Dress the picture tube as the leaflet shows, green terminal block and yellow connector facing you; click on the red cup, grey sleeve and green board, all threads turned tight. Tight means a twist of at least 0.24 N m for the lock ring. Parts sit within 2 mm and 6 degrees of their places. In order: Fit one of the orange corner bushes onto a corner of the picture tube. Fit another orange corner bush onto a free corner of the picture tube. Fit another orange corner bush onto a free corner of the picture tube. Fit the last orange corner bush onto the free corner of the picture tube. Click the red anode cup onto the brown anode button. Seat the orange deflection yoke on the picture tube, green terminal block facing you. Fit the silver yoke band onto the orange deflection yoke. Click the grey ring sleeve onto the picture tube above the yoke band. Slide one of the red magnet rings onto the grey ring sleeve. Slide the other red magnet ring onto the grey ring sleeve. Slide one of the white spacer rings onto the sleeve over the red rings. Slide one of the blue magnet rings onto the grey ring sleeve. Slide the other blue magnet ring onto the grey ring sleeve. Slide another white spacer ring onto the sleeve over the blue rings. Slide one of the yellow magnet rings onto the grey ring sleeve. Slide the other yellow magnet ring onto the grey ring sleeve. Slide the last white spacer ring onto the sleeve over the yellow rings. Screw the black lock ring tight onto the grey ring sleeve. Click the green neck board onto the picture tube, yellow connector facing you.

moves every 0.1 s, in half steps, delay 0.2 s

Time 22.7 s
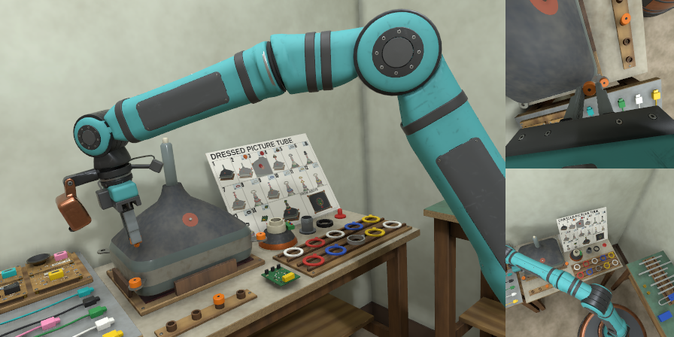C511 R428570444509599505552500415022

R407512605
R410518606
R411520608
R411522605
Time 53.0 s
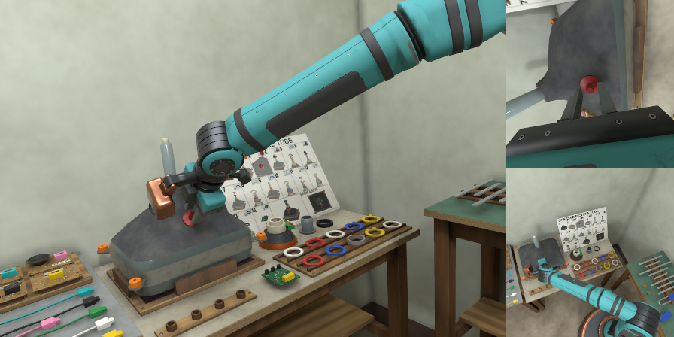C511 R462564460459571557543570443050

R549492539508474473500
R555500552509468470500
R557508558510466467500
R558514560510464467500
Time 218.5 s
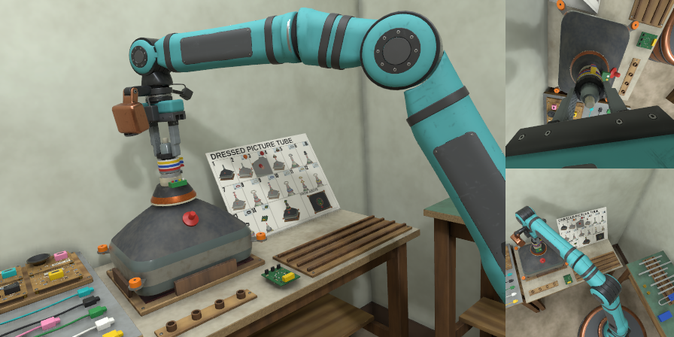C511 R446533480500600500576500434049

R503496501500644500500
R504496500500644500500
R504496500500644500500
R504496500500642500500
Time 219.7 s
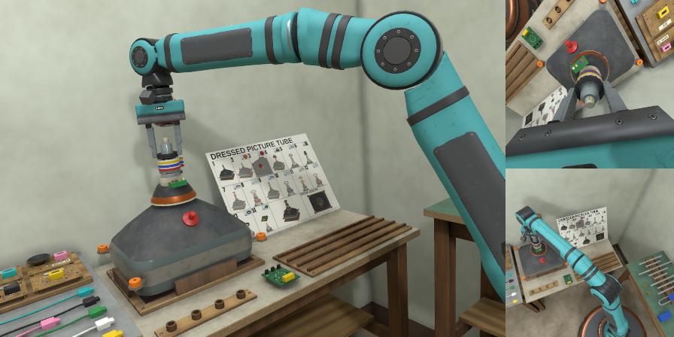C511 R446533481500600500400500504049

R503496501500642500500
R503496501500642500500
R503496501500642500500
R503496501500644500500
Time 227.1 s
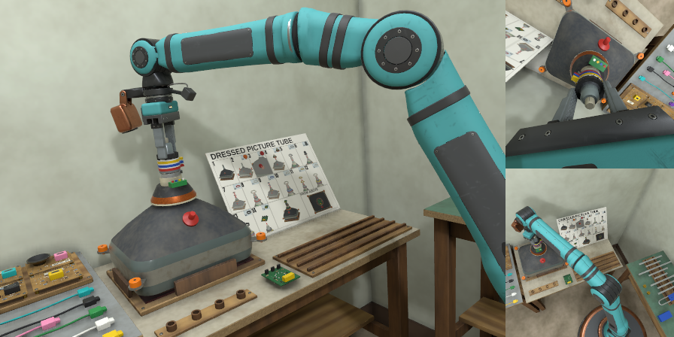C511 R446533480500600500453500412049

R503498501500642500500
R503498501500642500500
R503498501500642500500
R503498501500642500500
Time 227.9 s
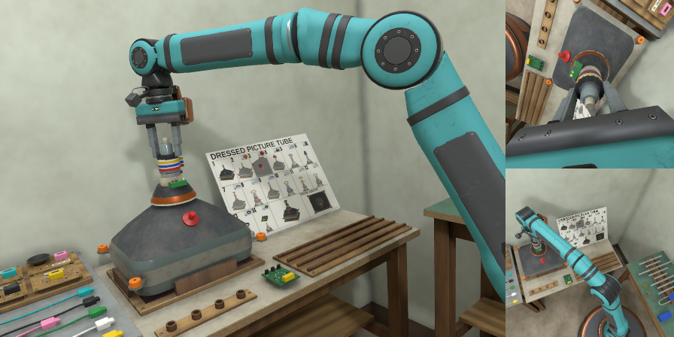C511 R446533480500600500415500553049

R503498501500642500500
R504498500500642500500
R504498500500636500500
R504498500500598500500
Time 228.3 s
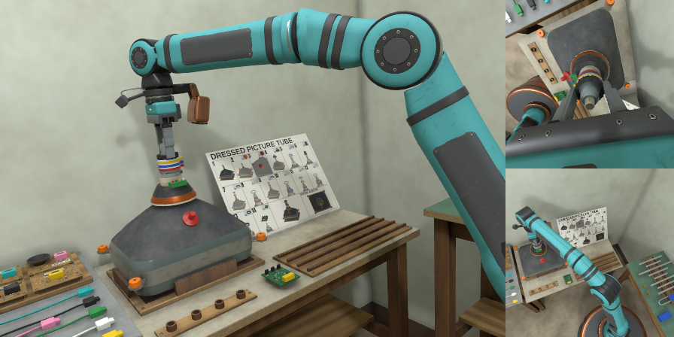C511 R446533480500600500471500596049

hold
hold
hold
hold
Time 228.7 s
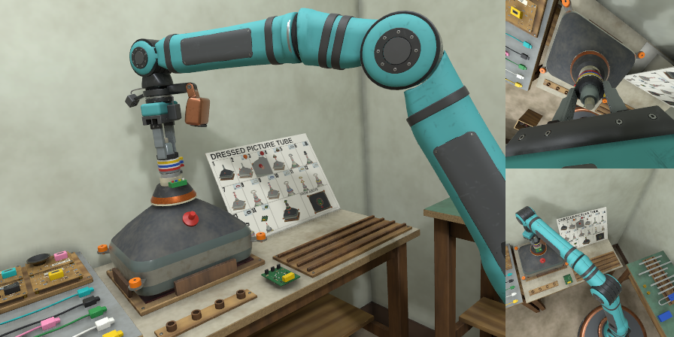C511 R446533480500600500523500597049

R504498500500502500514
hold
hold
hold
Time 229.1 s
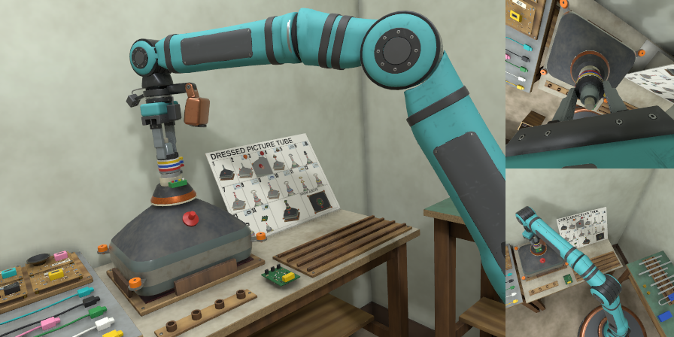C511 R446534481500600499524501597061

R502496499500492500500
R502496499500454500500
R502496499500410500500
R503496501500378500500
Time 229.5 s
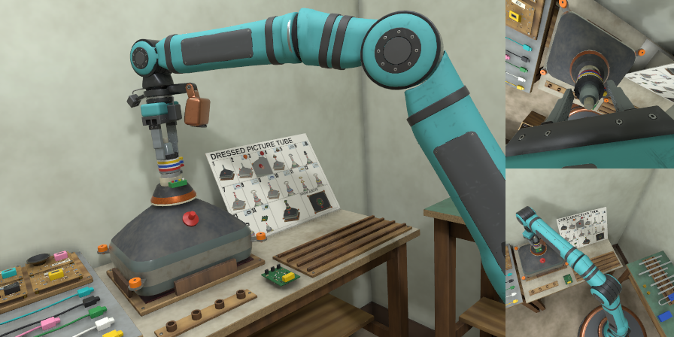C511 R446534481500600499522501598063

R503496501501364502500
R504496500501362502500
R504496498501360502500
R504496498500360500500
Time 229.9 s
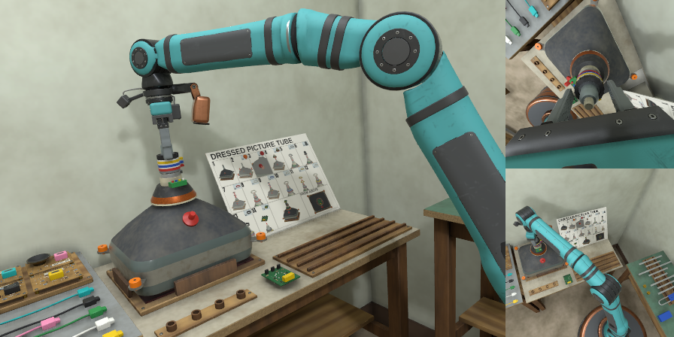C511 R446533481500600499455501589063

R502498499500360500500
R502498499501362502500
R502498499501362502500
R504496498501362502500
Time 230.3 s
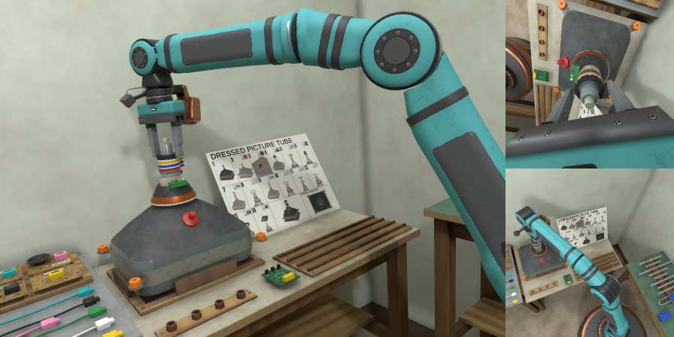C511 R446534481501600500402501519063

R504496498500360500500
R504496498500360500500
R502496499500360500500
R503496501501360502500
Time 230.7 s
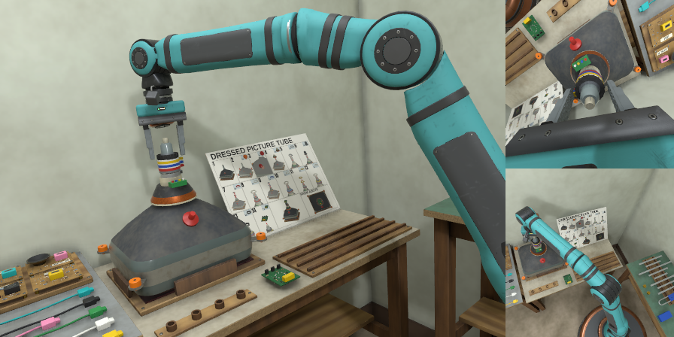C511 R446533481501600500419501442063

R503498501499360503500
R504498500498362501500
R504496498500368500500
R502496499500406500500
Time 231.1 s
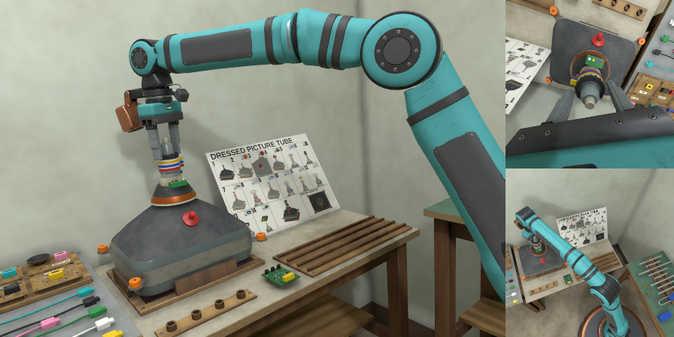C511 R446533481500600500477500403063

hold
hold
R504498498500496500478
R504498498
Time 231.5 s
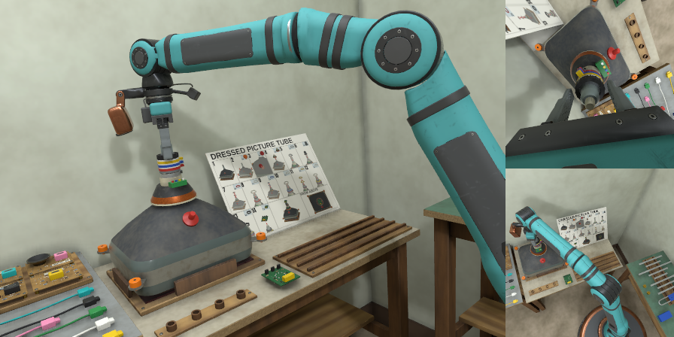C511 R446533481500600500528500404063

hold
hold
hold
hold
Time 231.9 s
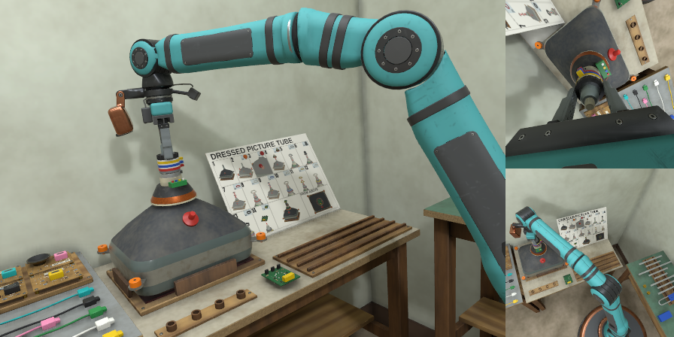C511 R446534480500600500528500404049

R503496501500542500500
R503496501500584500500
R503496501500618500500
R503496501500628500500
R503496501500630500500
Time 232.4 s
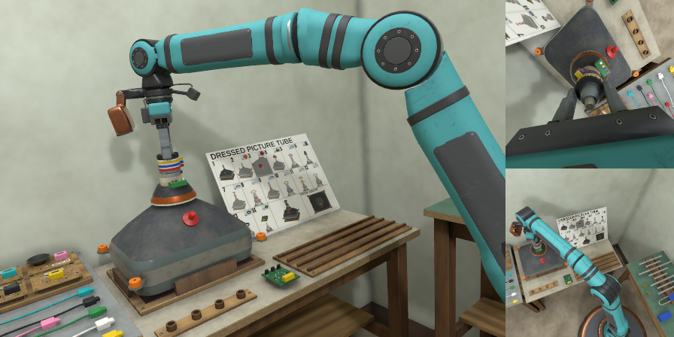C511 R446534480500600500492500400049

R503496501500630500500
R503496501500628500500
R503496501500628500500
R503496501500630500500
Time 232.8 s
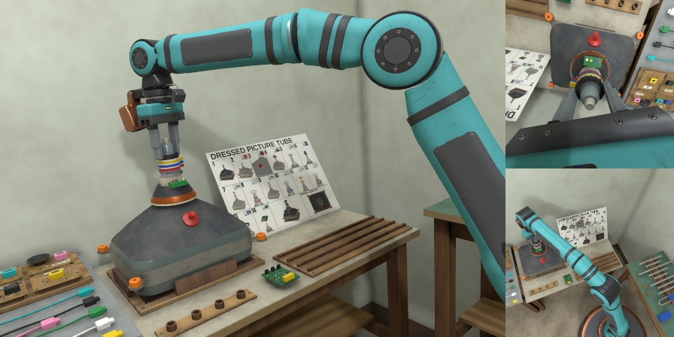C511 R446534480500600500426500432049

R503496501500630500500
R503496501500630500500
R503496501500628500500
R503496501500618500500
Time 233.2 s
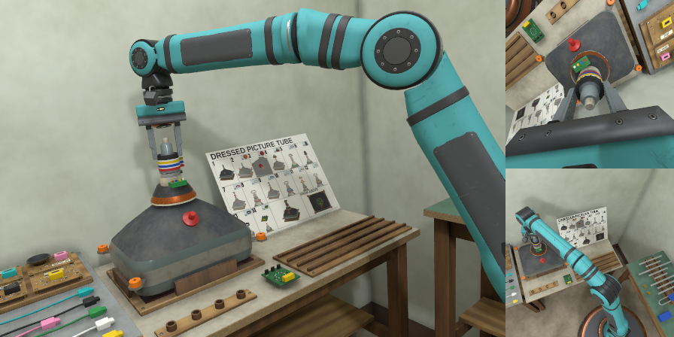C511 R446534480500600500400500491049

R503496501500602500500
R504496503502582499500
R504496503502564499500
R504496503502540499500
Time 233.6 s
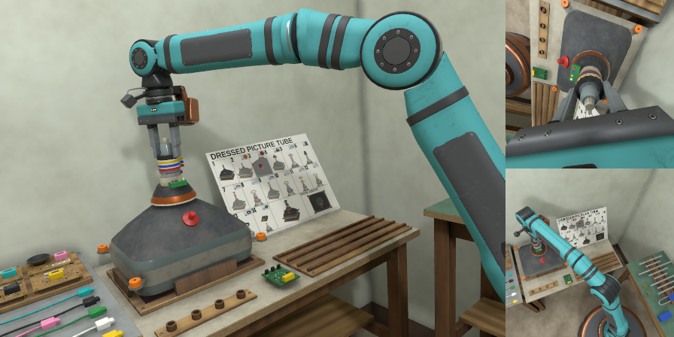C511 R446534480500600499416501554049

hold
hold
hold
hold
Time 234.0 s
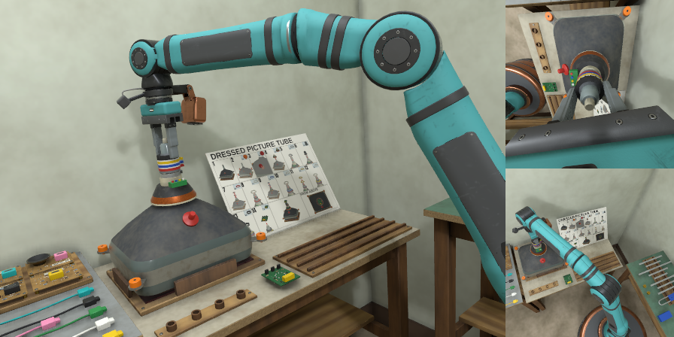C511 R446534480500600500429501570049

R502496499500500500500
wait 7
R502496499500500500516
hold
hold
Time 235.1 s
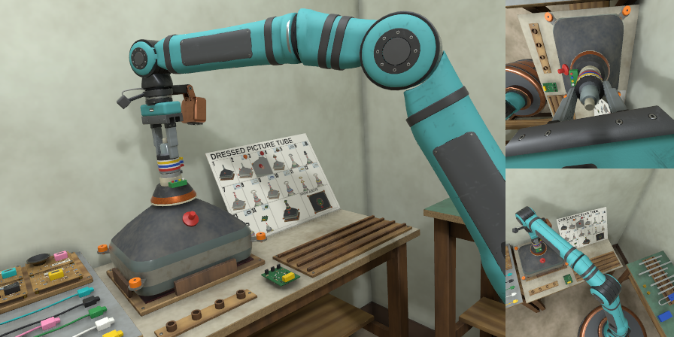C511 R446534480501600500429501570061

hold
R504494498
R504482500501504502500
R505464502
R509432500501506502500
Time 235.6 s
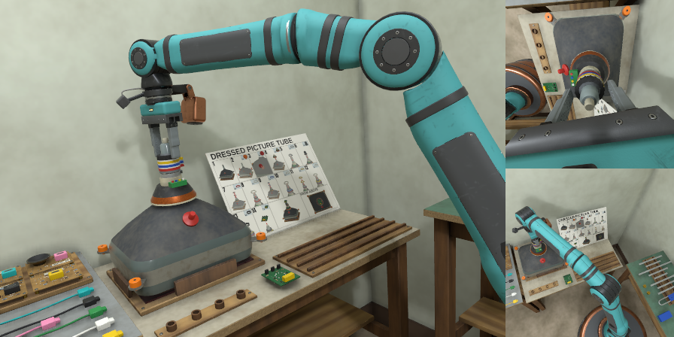C511 R446533480500600500430500571065

R515410494
R529412486500504500500
R548432479500504500526
R571472468500504500500
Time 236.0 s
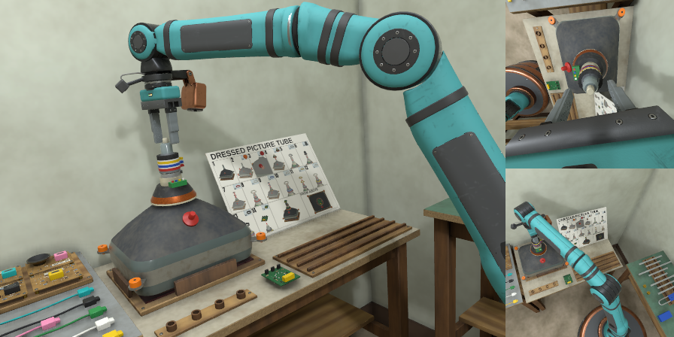C511 R448521480500600500431500573065

R592506459500504500500
R604538453500504500500
R606560452500504500500
R602578454500504500500
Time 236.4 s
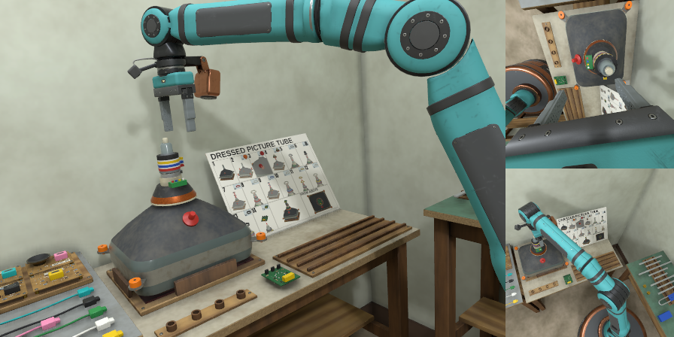C511 R461520474500600500433500574091

R599586455500504500500
R595592457500506500500
R593594458
R592594457500506500500
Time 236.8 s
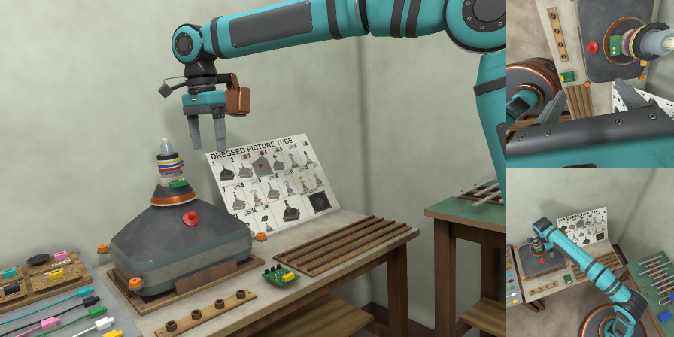C511 R480536466500600500435500576091

R592594457
R591596457499504498500
R588598461499504498500
R579606466501506497500
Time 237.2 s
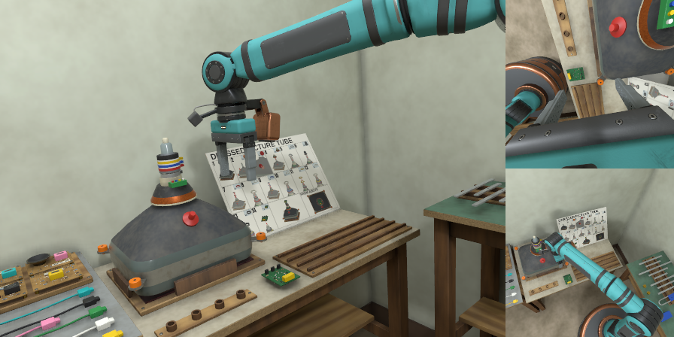C511 R495553459500600500437500578091

R570612469
R555622475500504500500
R541626482500504500500
R524628489500506500500
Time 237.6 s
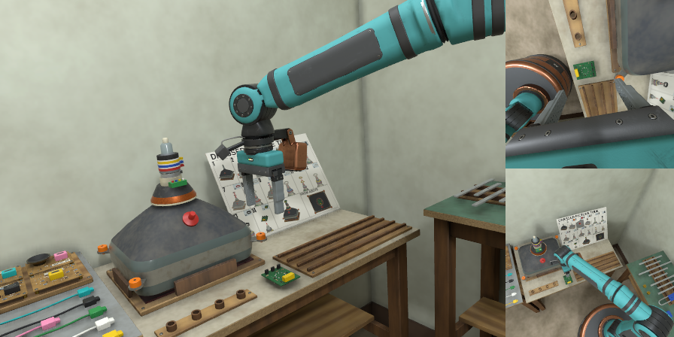C511 R506573454500600500439500580091

R513620495
R505600497
R504572498501502502500
R502544499
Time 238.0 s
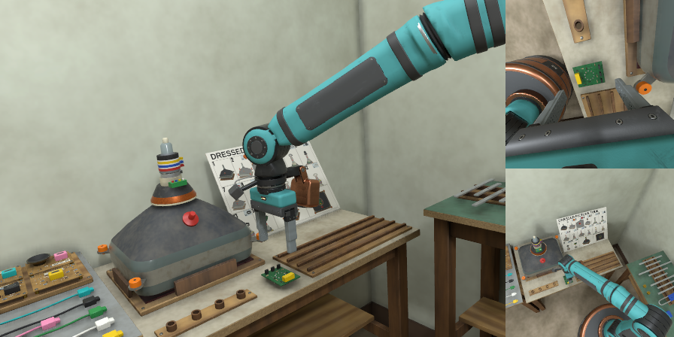C511 R508591453501600500441501581091

R502522499
R502508499
hold
hold
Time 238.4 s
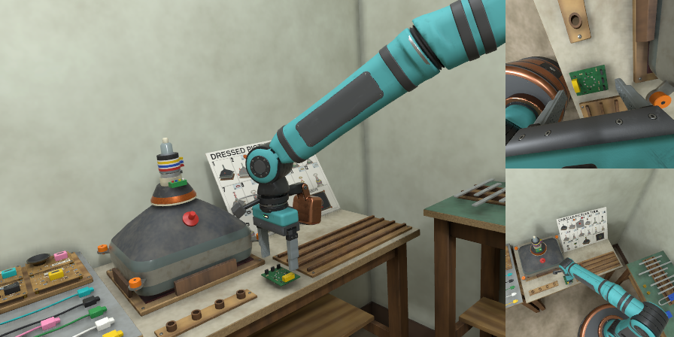C511 R508597453500600500442500581091

hold
R503504501
R504514500
R504532500
R504544498
R504544498
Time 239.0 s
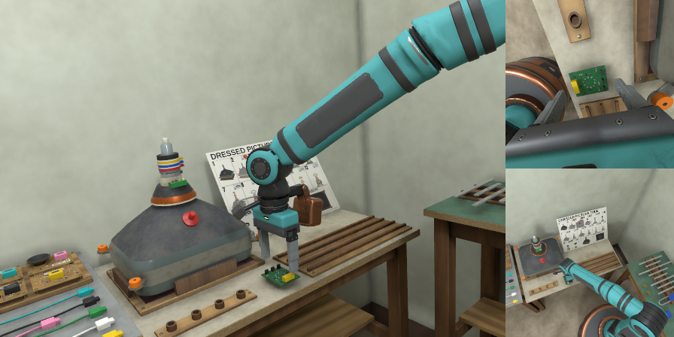C511 R508600453500600500442500581091

R502532499
R502516499500500500500
R502506499
hold
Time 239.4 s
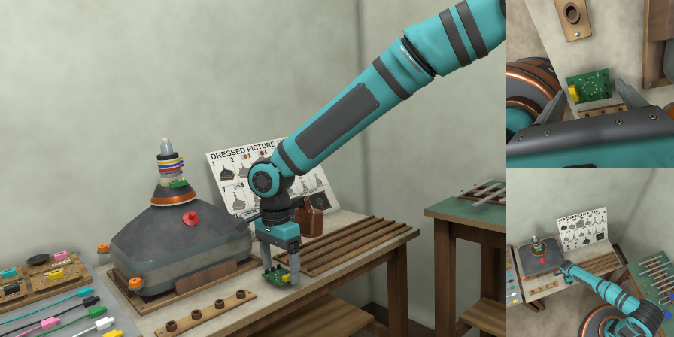C511 R508606453500600500442500581091

R502498499500500500474
hold
hold
hold
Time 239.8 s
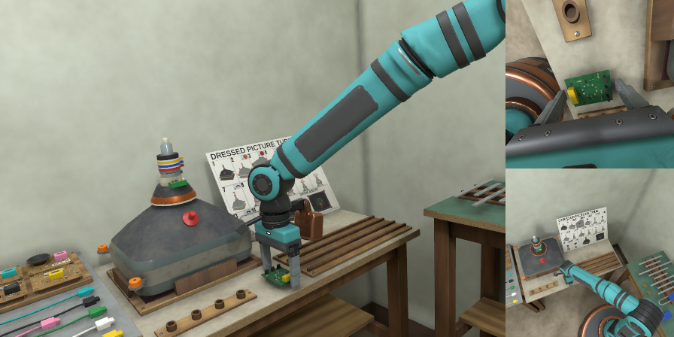C511 R508606453500600500442500581074

R502494499
R502484499
R500468500
R493438504
R482410510
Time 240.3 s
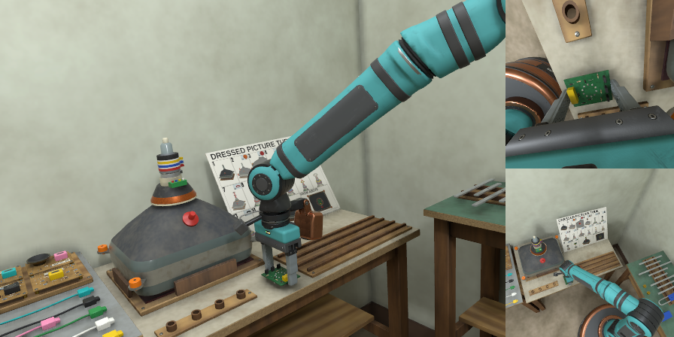C511 R508605453500600500442500581073

R466390516
R454382520
R445378525
R440378528
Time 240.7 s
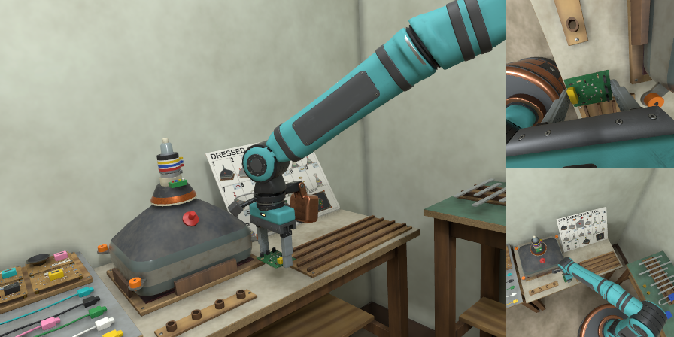C511 R504591455500600500442500581073

R438380529
R437382530
R436382528
R436380528
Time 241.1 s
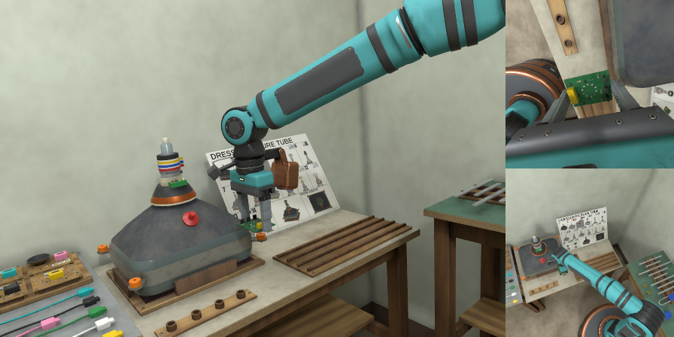C511 R494571460500600500442500581073

R436382528
R436382528
R436382528
R436382528
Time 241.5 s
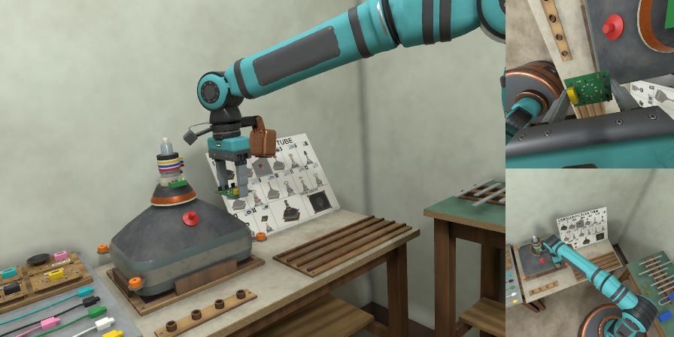C511 R481549465500600500442500581073

R435384531
R430386531
R423394535
R415402537
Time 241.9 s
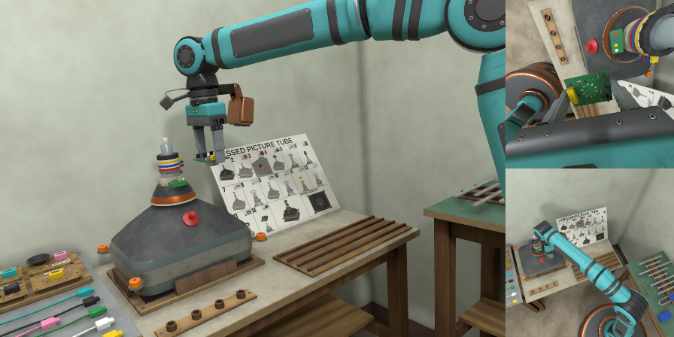C511 R471532469500600500442500581073

R408424541
R405448543
R418480538
R438502529
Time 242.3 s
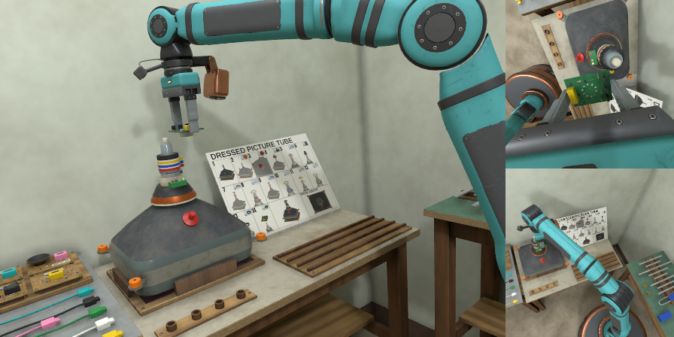C511 R457516476500600500442500581073

R466512516
R486512508
hold
hold
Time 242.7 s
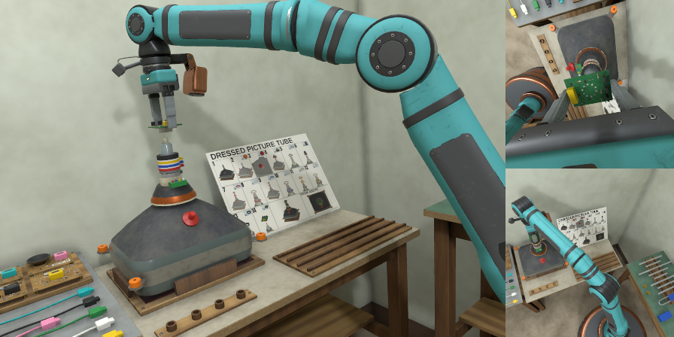C511 R447516480500600500442500581073

hold
hold
R503504501
R504508500502500499500
R504514500
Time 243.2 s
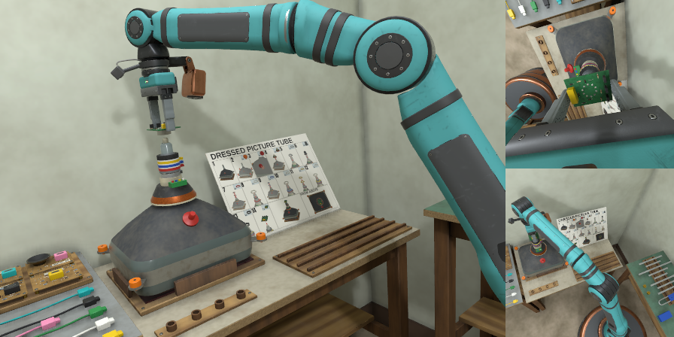C511 R446517481500600500442500581073

R504516498
R504516498
R502516499
R502516499
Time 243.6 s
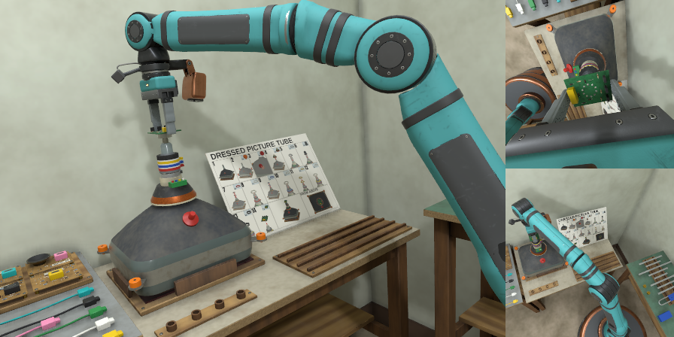C511 R446521481501600501442500581073

R504522500
R504524500
R504530500
R503532501
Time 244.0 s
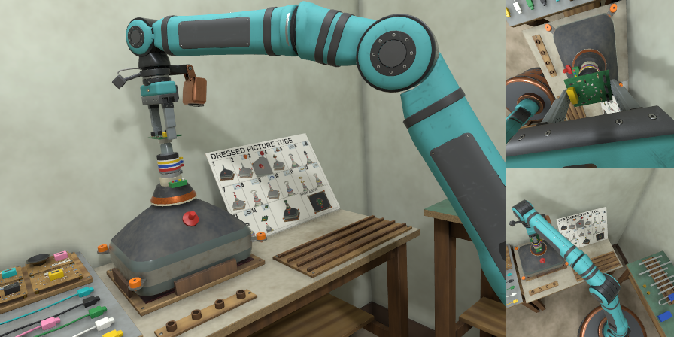C511 R447522481500600501442499581073

R502528499
R502518499
R504508498
R504500500
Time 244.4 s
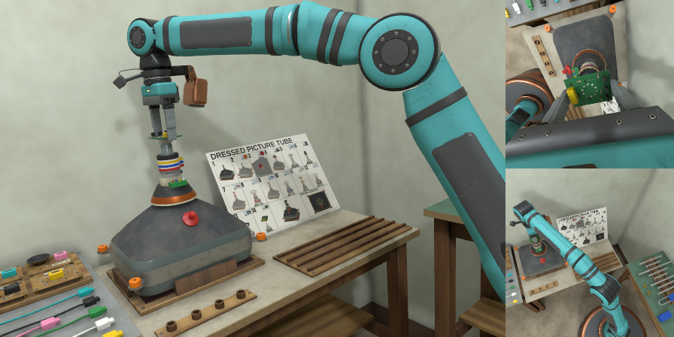C511 R446523481500600501442499581073

R504492500
hold
hold
hold
R504496498500500500500
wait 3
R504496498500500500515
hold
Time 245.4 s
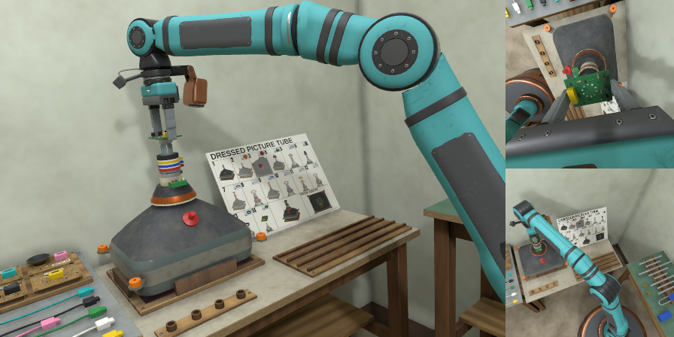C511 R446523481500600501442499581074

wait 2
R503496501
R503486501
R504470500499500498500
R506446499
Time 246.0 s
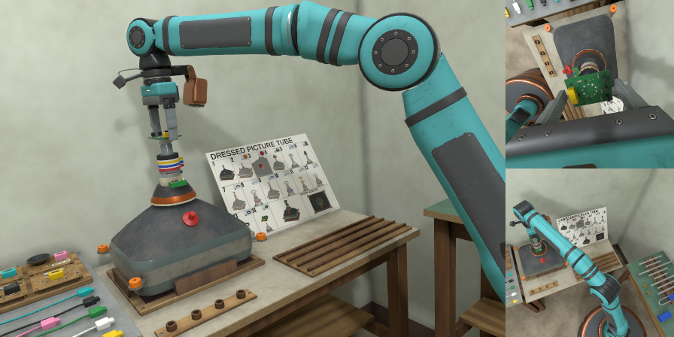C511 R446522481500600501442499581088

R511428494
R528424485
R549434473
R576452461
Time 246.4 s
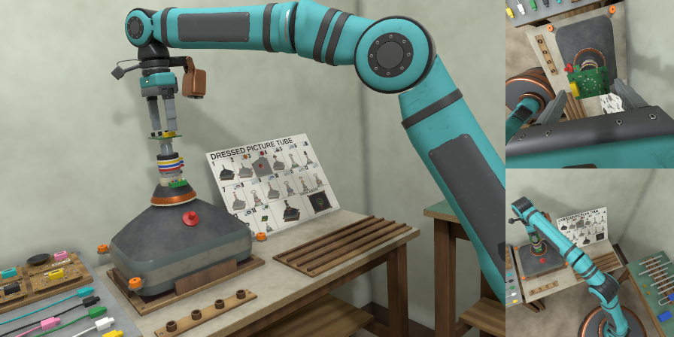C511 R447514480501600501442500581088

R598466449
R606478444
R604482444
R586486453
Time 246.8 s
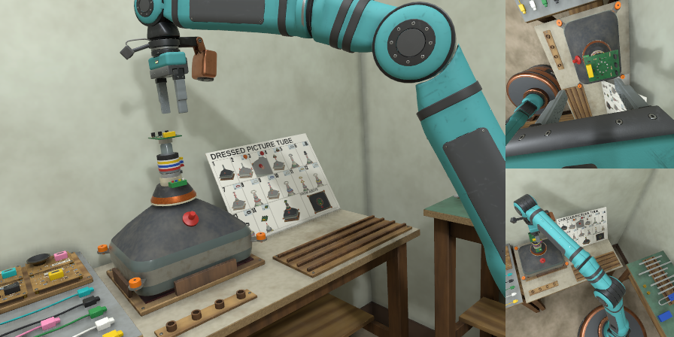C511 R460506474500600501442500581088

R565490465
R541492480
R526494488
hold
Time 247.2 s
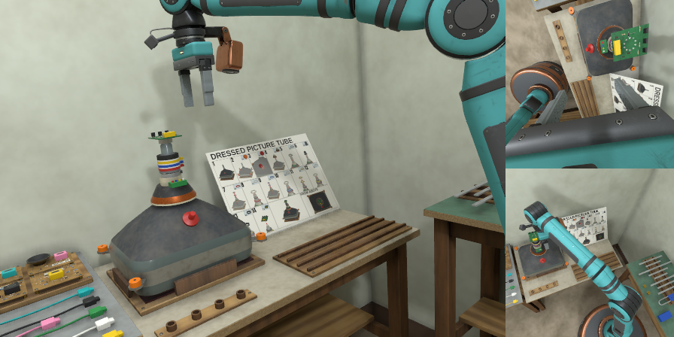C511 R473505467500600501442500581088

R507496496
hold
hold
hold
